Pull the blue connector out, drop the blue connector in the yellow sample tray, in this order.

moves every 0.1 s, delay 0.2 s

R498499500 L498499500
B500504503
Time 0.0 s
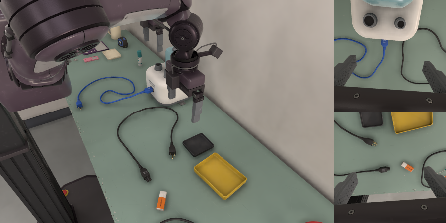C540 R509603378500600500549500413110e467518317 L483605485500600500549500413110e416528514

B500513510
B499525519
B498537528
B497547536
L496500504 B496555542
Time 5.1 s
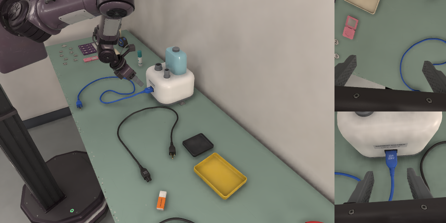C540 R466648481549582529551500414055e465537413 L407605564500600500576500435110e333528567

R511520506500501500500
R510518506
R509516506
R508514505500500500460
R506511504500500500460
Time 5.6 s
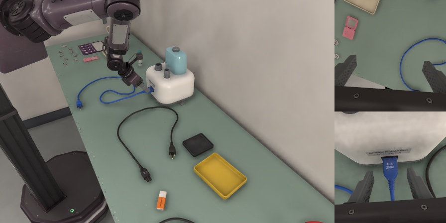C540 R472659485550582528549500413055e467542421 L407605564500600500576500435110e333527567

R503508503500500500460
R501503501e501501508
R500500500501500500460
R499498500501500500470
hold
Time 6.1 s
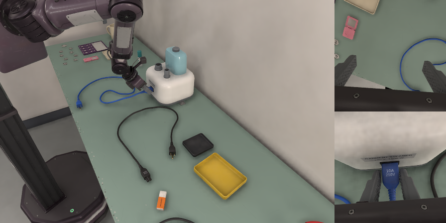C540 R475664486550582528549500413026e469545426 L407605564500600500576500435110e333527567

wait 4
R496498499
R492498497
R488498495
R484498492
R479498489
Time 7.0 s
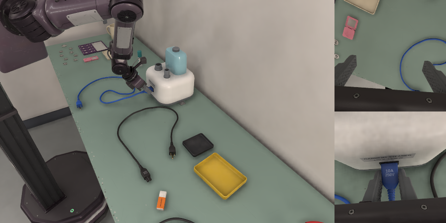C540 R475664486550582529549500413025e469544425 L407605564500600500576500435110e333527567

R474498487499499501500
R474498486e500501501
R484498491e500500502
R492500495e500501502
R496502496
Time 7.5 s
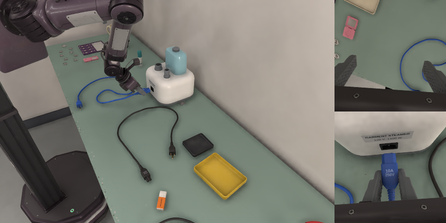C540 R467663482550582529549500413025e469545424 L406604563500600500576500435110e333527568

R497501498
hold
hold
hold
hold
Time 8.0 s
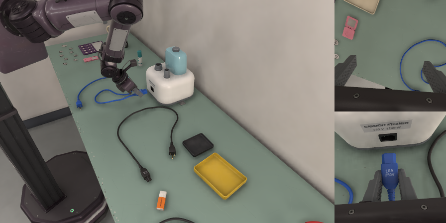C540 R465664481550582529549500413025e469545425 L407605564500600500576500435110e333528567

hold
R504491492500503500500
R508482483500507501500
R512475475500511501500
R515470470500514501500
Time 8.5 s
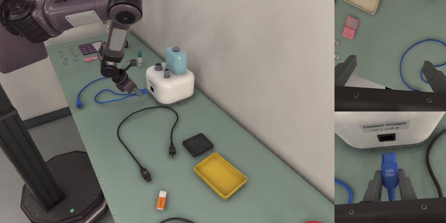C540 R466662479550582528548500412025e468545422 L407605564500600500576500435110e333528567

R514472471499512501500
R513476474499510501500e486481479
R515478475499509501500e486464495
R518476470499510501500
R521474465499512501500e474465483
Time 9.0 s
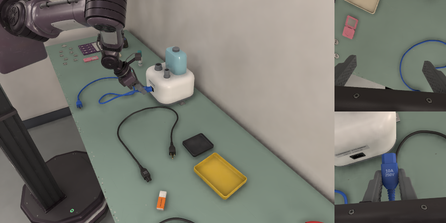C540 R473648465552584517529502404025e460539400 L407604563500600500576500435110e333528567

R523475461500512501500e471472480
R526479459500512501500e472475484
R528482459499512501500
R529486460499511501500e479486491
R530489461500509501500e483492491
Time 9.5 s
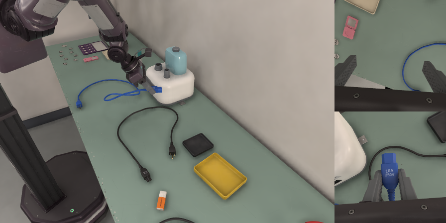C540 R485636446553585506508502400025e445519392 L407604564500600500576500435110e333527567

R530492461500508501500e489495493
R531494460500507501500e493504488
R531497460500505500500e495509487
R531498461499505500500e500507494
R531497462499505501500e504505499
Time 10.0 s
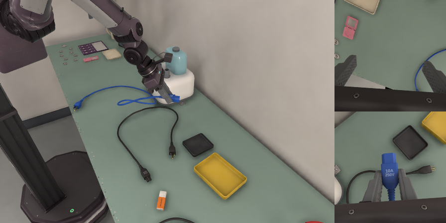C540 R503631424551586496490501401025e436515386 L407605564500600500576500435110e333527567

R531496462500505501500e505505499
R531496462500505500500e507507499
R531497461500504500500e509510500
R531497461500504500500e511512500
R531496461500505500500e513514500
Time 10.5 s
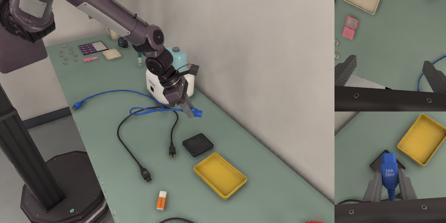C540 R521630402549587491481501402025e437518384 L407605564500600500576500435110e333528567

R531497462500505500500e515517501
R531499461499506500500e518522502
R530502462499507501500e520526503
R525514469500502500500
R519529477500496499500
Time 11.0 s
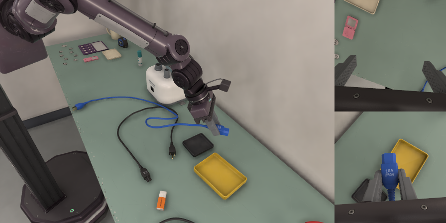C540 R540630380547587486472500404025e444526385 L407605564500600500576500435110e333528567

R509540488500494499500
R499546499500494500500
R495545505500494499500
R494541506500494499500
R494531505500495500500
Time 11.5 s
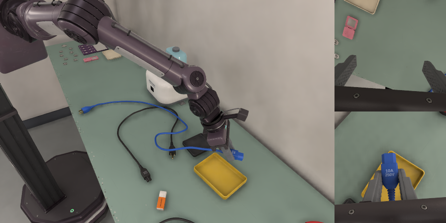C540 R548648370547588489476500403025e452544384 L407605563500600500576500435110e333528568

R496522503500496500500
R497511501
hold
hold
hold
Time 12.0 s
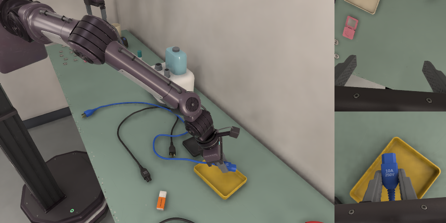C540 R547664372548588493484500401025e454555384 L407605564500600500576500435110e333528568

hold
R498498500
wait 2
R498503500
R498509500
R498514499
R498515499
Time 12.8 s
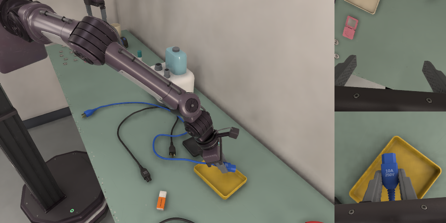C540 R547665373548588493484500401025e454555384 L407605564500600500576500435110e333528567

R498512499499500499500
R498508499
R498503500
R498500500
hold
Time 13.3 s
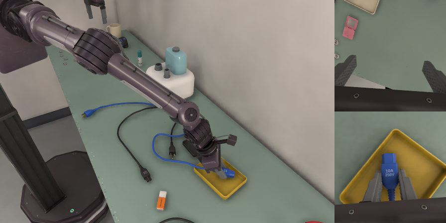C540 R547672372548587492484500401025e454562385 L407605564500600500576500435110e333528567

hold
R498499500500500500521
hold
hold
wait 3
R498492500
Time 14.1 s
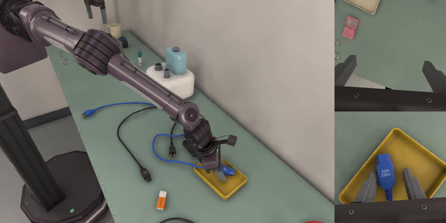C540 R547672372548587492484500401046e454563385 L407605564500600500576500435110e333528567

R497481500
R492469501
R483462502
R475459504
R470460505
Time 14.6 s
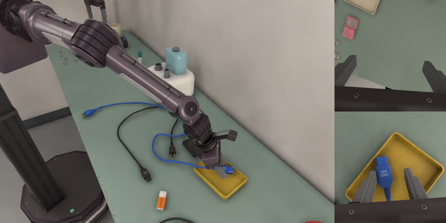C540 R546665372548587492484499401046e454554384 L407605564500600500576500435110e333528567

R471467504e487458505
R477475503e489469506
R485484502
R493493501
hold
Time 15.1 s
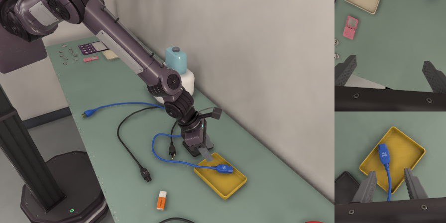C540 R532646375548587492484499401046e447529386 L407605564500600500576500435110e333528567

R499499500
hold
hold
hold
hold
